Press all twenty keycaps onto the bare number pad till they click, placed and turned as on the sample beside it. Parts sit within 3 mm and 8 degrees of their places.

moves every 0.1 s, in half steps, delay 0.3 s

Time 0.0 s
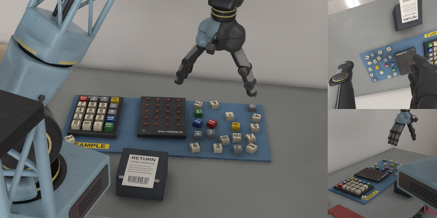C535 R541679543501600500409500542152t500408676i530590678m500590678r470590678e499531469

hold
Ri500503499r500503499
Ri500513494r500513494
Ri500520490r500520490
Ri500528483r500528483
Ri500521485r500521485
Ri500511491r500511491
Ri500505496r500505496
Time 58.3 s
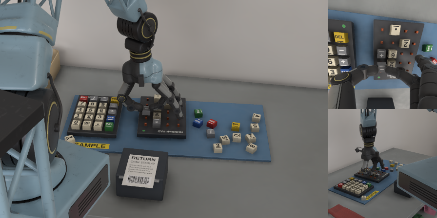C535 R497727577511599500599489496015t500478658i530595676m500517660r470596675e448559535

R500500500500500500500
hold
R500500500
R500504500500502500500
R500512500500506500500
R500518500500506500500
R500518500
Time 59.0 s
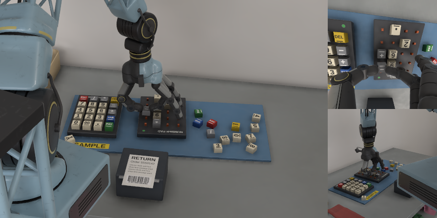C535 R497728577511599500599489496015t500478658i530595676m500517660r470596675e448559535

R500514500
hold
hold
hold
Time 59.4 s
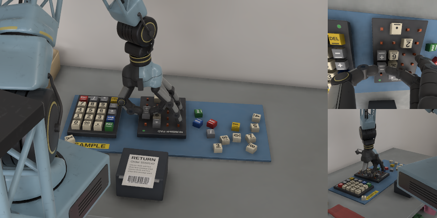C535 R497731577510599499599489493015t500478658i530595676m500517660r470596675e448562537

R500500500t500505498m500492496
R500502500t500501500m500499500
Rt500499500m500501500
hold
Rt500498500m500502500
R501498498t500498500m500502500
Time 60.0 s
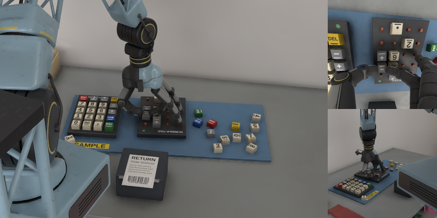C535 R497732577510599499599489493016t500478659i530595676m500517660r470596675e449562537

R501490498t500496500m500505500
R503484500t500498500i500504498m500505500r500504498
R511484499i500515492r500515492
R524492499i500520488m500501500r500520488
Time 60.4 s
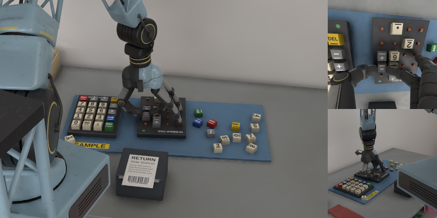C535 R497732577511599499599489493018t500477658i530595676m500518660r470596675e449562537

R531500499t500501500i500519488r500519488
R528506500i500515489r500513490
R513518500r500509493
R498528499i500506495r500506495
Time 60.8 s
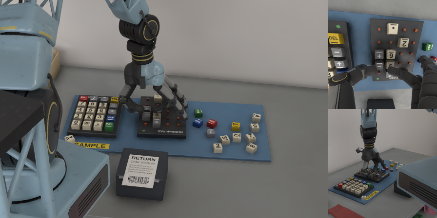C535 R500729577511599499599489493024t500475658i530611667m500523660r470612667e451561536

R493530499
R496532499t500497503
R500530500
Rt500495506
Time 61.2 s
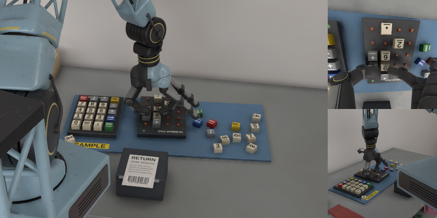C535 R502731577510600499599490493020t500479654i530623658m500522660r470624658e453563537

Rt500494507
Rt500493508m500499502
R500522500t500488509m500502503
R500500500t500487510m500503503
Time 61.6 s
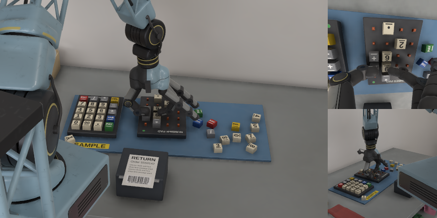C535 R502732577509600500599491493021t500479653i530624657m500523658r470624657e454563537

R500476500500504497500t500486510m500504503
R507470503500514497500t500486509
R524476509498528499500t500493503i500501499m500501499
R553486517498554499500t500503497m500500499
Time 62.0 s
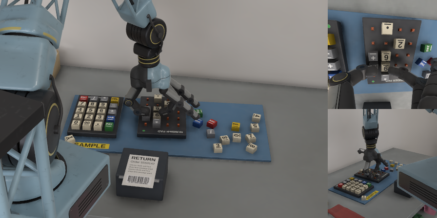C535 R502730577509600500599491493030t500472660i530624657m500525661r470624657e453561536

R577488526500578500500t500506495
R589490530500594500500t500506496
R595498533502598501500
R593518531502596501500
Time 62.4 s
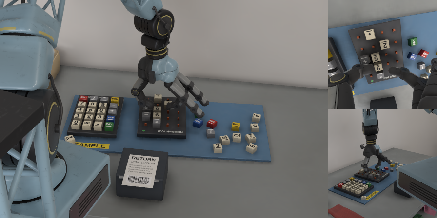C535 R512726580509600496590490457034t500469660i530625657m500526660r470624657e450565539

R587534526500588500500
R566544520500566500500
R540540514501542498500
R519524505501520498500
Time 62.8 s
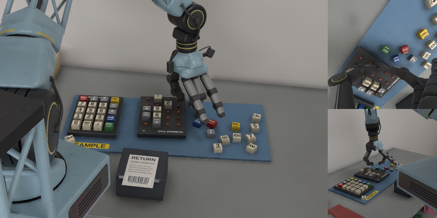C535 R531729586503600491541491409031t500472658i530625657m500526660r470624657e455581548

hold
hold
hold
hold
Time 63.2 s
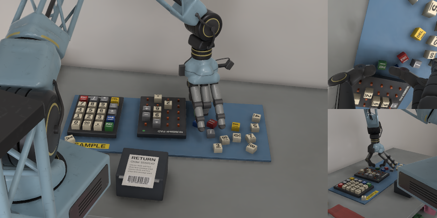C535 R536734588502600491522491403031t500472658i530625657m500526660r470624657e459589551

R500514497m500498500
R501524496500502500500t500503500m500495500
Rt500504500m500495500
Rt500504500m500495500
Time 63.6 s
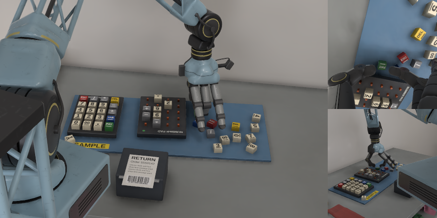C535 R536734588502600491523491403031t500472658i530625657m500526660r470624657e459589551

R500498500t500504500m500495500
Rt500504499m500495499
Rt500504499m500495500
Rt500499499m500499499
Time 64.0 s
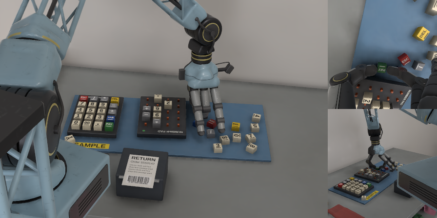C535 R536737587502600491522491403022t500475659i530625657m500520660r470624657e459591552

Rt500502498i500497503m500495497r500498502
R497496500500496500500i500495504r500494505
R486474504500486500500i500494505m500495498
R468452511500470500500t500503499i500493505r500495504
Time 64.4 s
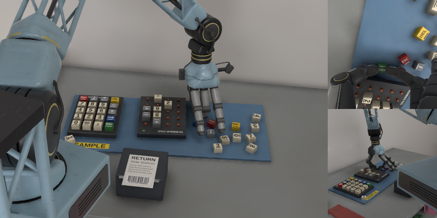C535 R536737587502600491522491403017t500477658i530624657m500517660r470624657e459591552

R441440519500444500500i500495504m500495499r500494504
R415444529500420500500t500504499i500495504m500494498r500493505
R400464535498404499500t500505498i500495504m500493497r500493505
R394488536498398499500t500506497i500493505m500492496r500493505
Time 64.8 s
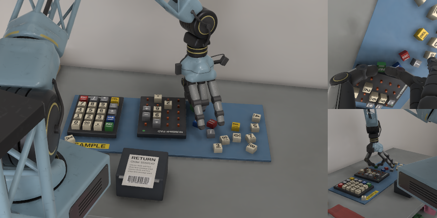C535 R532731589503600492537491407016t500477658i530617662m500516659r470618662e457586550

R397506535498402499500t500507497i500492505m500491496r500494504
R406512530500410500500i500492505m500490495r500494503
R430514523500432500500t500508497i500494504m500489495r500495503
R456512516500458500500t500508496i500495503m500488494r500495503
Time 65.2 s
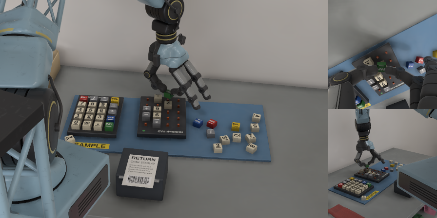C535 R509725597510599496591490461015t500477658i530609668m500516660r470609669e446572544

R479508506500480500500i500495503m500487493r500495503
R493504502t500509496i500495502m500486493r500495503
Rt500509495i500495502m500485492r500495502
Ri500495502r500496502
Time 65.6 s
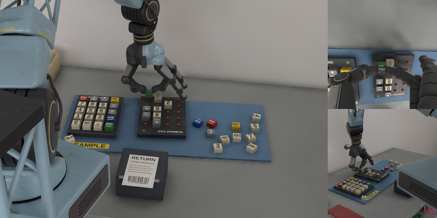C535 R498728601511599499599489496015t500478658i530603673m500516660r470602673e444570543

Rr500496502
hold
hold
R500508497500496500500i500498501r500499500
R498514496500492500500
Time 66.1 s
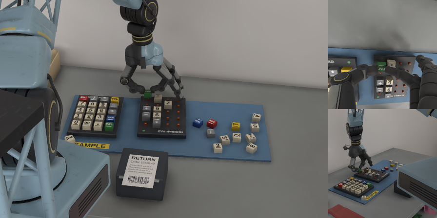C535 R498728601511599500599489496015t500478659i530597675m500516660r470596676e444570543

R500516497
R500514500
R500508500500498500500
hold
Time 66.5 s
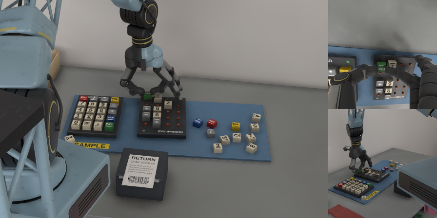C535 R498730601511599500599489500015t500478659i530595676m500516660r470595676e445571543

R500500500
hold
Rt500507496m500489494
R500500500t500502499m500496498
R500502500t500499500m500501500
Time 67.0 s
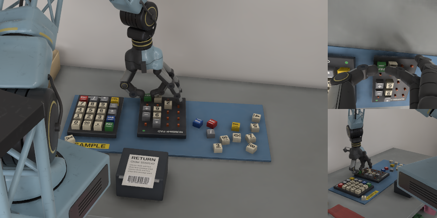C535 R498731601511599500599489500015t500478658i530595676m500516660r470595676e445572544

hold
Rt500498500
Rt500497500i500509496m500504500r500508496
R501496498i500516491m500506500r500517491
R501488498t500499500i500517490m500505500r500517490
R503482500i500516489r500516489
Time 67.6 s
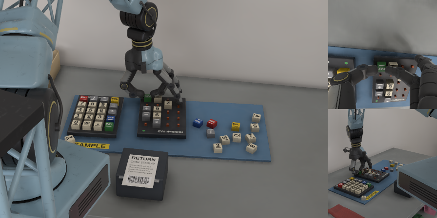C535 R498732601511599500599489500016t500477658i530595676m500517660r470595676e446572544

R512484502i500513491r500514490
R523492500i500510493
R530500501i500507494r500506495
R527508501r500502498
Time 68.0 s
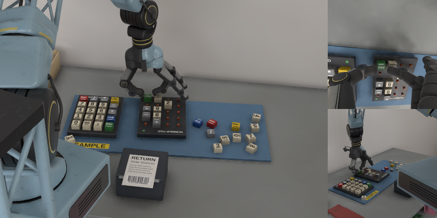C535 R498729601511599500599489500024t500475658i530615664m500522660r470615664e446570543

R514520501i500502498r500502498
R500532500r500505496
R496532499
R497534497r500502498
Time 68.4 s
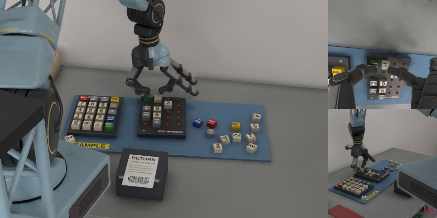C535 R504730601511599500599489500024t500475658i530623658m500522660r470621660e449572544

R500530497
Rt500496505m500499501
R501528498t500495506
Rt500494508
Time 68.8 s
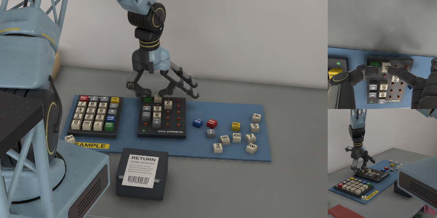C535 R503732601510599501599490501021t500479653i530624657m500523659r470625657e450573544

R501524498t500490508m500502502
R500500500t500488509m500503502
R501476498498504499500t500487510
R511470493500512497500t500487509
R528474484500526497500t500494503
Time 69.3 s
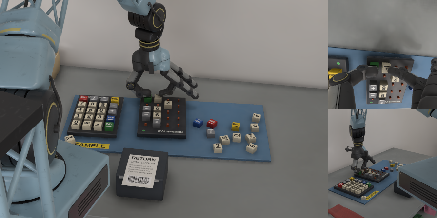C535 R503732601510600501600490501021t500479653i530624657m500523659r470625657e450573544

R557484471498548499500t500503497
R584488463498570499500t500506495
R599492454500582497500e513528516
R604496450500588497500
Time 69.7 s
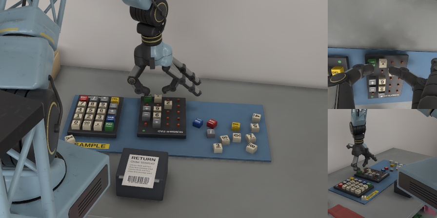C535 R505727599510599499599490491036t500466663i530624657m500526661r470625657e449570543

R605500449498590499500
R608500449498590499500m500500499
R608500449497588497500
R607502450497588497500
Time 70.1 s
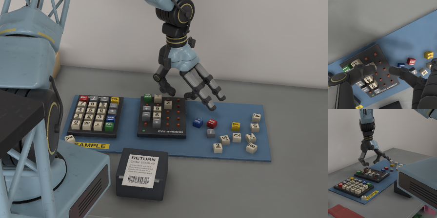C535 R524725590509599493579489439031t500471658i530624657m500526661r470625657e452575545

R603518452497584500500
R596534454499578502500
R572542465498558499500
R543538478498536499500
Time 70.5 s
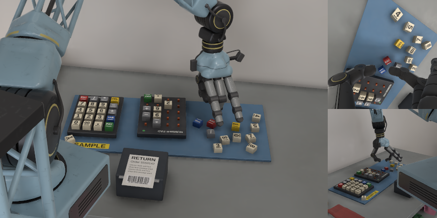C535 R547725579503599487525487404030t500472658i530624657m500526660r470625657e463585549

R519524489501516498500
R507510495501506498500
hold
hold
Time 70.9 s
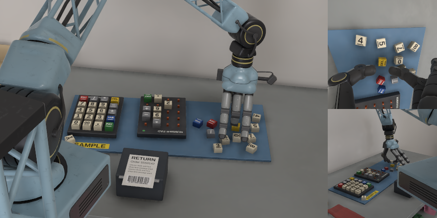C535 R563734572497599486480486403030t500472658i530624657m500526660r470625657e476597550

hold
hold
R498512499t500503500m500497501
R498524499500502500500t500505500m500495501
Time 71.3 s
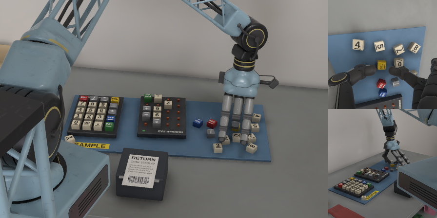C535 R563734571497599486479486403030t500472658i530624657m500526660r470625657e476597550

R500520497m500495500
R500506500t500504500m500494500
Rt500503500m500494500
Rt500503500m500495500
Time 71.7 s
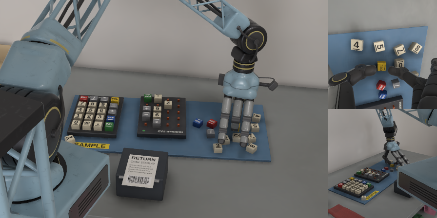C535 R563737571497599486478486403024t500475658i530624657m500522661r470625657e477599551

Rt500499499m500499499
Rt500501498i500498502m500495497r500498502
R500500500i500494505r500494505
R498494499500496500500t500503498i500493506m500495498
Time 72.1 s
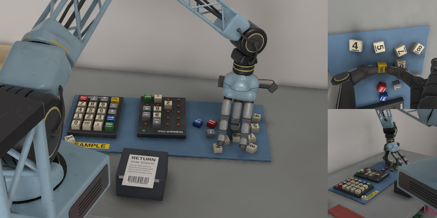C535 R563737571497599486478486403017t500478659i530624657m500518661r470625657e477599551

R490472500500486500500i500493506r500495504e483480499
R477448500500470500500t500504499i500493505m500495498r500494504
R459432500500442500500m500493497r500493505
R440432498500418500500t500505498i500495503r500492505
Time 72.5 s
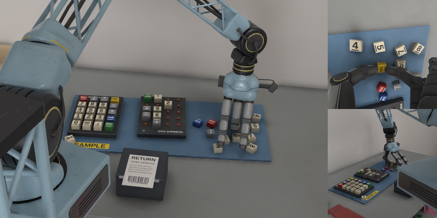C535 R563737571497599486479486403016t500477658i530620661m500517660r470620661e477599551

R430456498500404500500i500494504m500491496r500493505
R426484497500398500500t500506498i500494504r500494504
R426500497497396500500t500507497i500494504m500490495r500494504
R424500498498394499500i500494503m500489495r500494503
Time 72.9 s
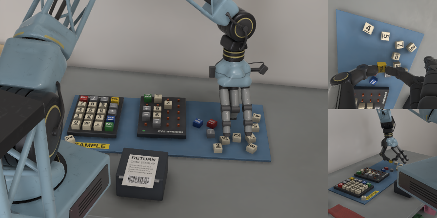C535 R553723571504599487526487404016t500478658i530612667m500517660r470611667e466580545

R423498497500394500500t500508496i500494503m500488494r500495503
R425500494500394500500i500495503m500487493r500495503
R425500494499392502500t500509496i500496502m500486493r500495503
R424500495499392502500i500495503m500485492r500495503
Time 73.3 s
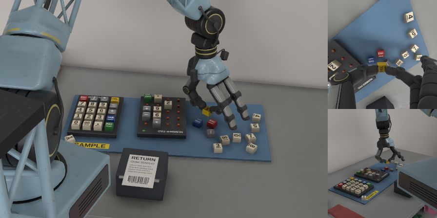C535 R537723571513599493585486450016t500478658i530604671m500517660r470604671e462565537

R426500497500394503500i500495502r500495502
R427500495500394503500
R427500495500392503500
R427500495499394502500t500509495i500499501r500499501
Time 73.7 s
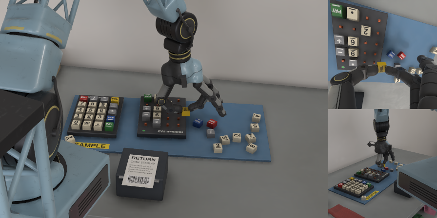C535 R521723570514599503596485526015t500478658i530599674m500517660r470599675e468554527

R431508496499398502500
R436518497500404503500
R453524498500428503500
R471524497500454503500
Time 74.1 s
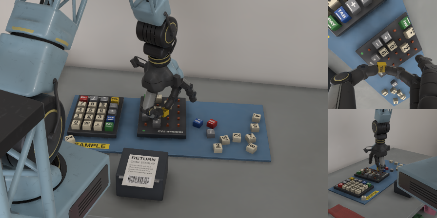C535 R506723570508599512549486586015t500478658i530596676m500517660r470596676e477549519

R484516500500478503500
hold
R501502498
hold
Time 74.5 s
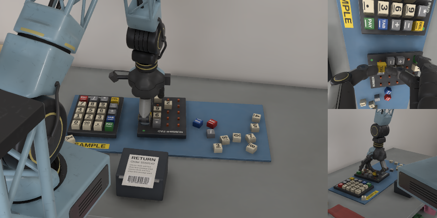C535 R496727570501599514505486599015t500478658i530595676m500517660r470595676e484552518

hold
R500500500500500500500
hold
hold
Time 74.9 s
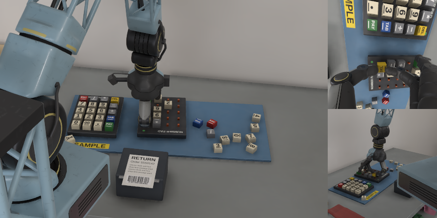C535 R496728570500599514504486599015t500478658i530595676m500517660r470595676e485552518

R503508500
R503516500
R500518500
R500514500
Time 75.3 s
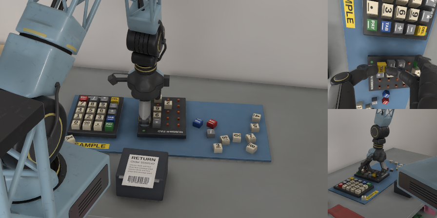C535 R496728570500599514504486599015t500478658i530595676m500517660r470595676e485552518

hold
hold
hold
R500502500t500507496i500499500m500489494
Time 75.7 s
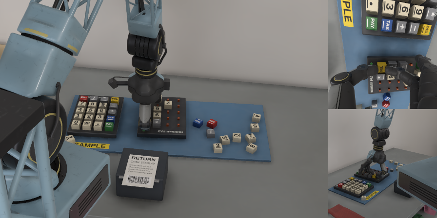C535 R496731570500599514504486599015t500478658i530595676m500517660r470595676e486554520

Rt500502499i500499500m500496498
Rt500499500i500501500m500501500
Ri500501500
Rt500498500m500501500
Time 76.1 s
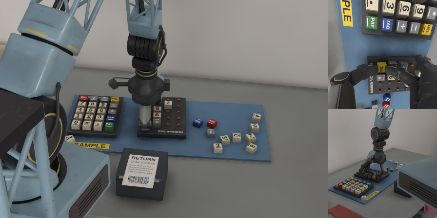C535 R496731570500599514504486599016t500478658i530594676m500517660r470595676e486555520

R500498500m500502500
R500490500t500496500m500504500
R499482502t500498500i500512494m500505500r500512493
R498484512t500499500i500517490m500503500r500517491
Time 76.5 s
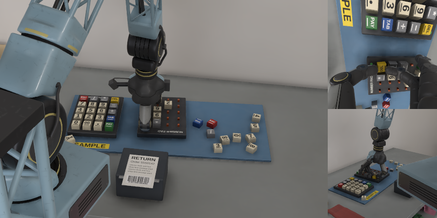C535 R496731570500599514504486599018t500477658i530596676m500518661r470595676e486555520

R500492523497500500500t500501500i500520487r500517490
R501500531i500517488r500515489
R500506528497500500500i500512490r500507494
R500516513i500507494r500508494
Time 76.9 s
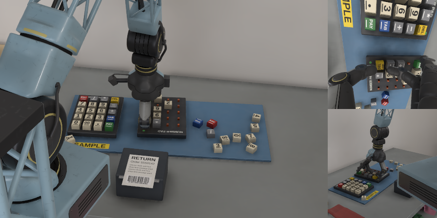C535 R496729572500599514504486599024t500475658i530611668m500522661r470612668e485553519

R500528500
R501530493i500503497r500507494
R499532494i500503497r500505496
R500528497t500496505i500503497r500505496
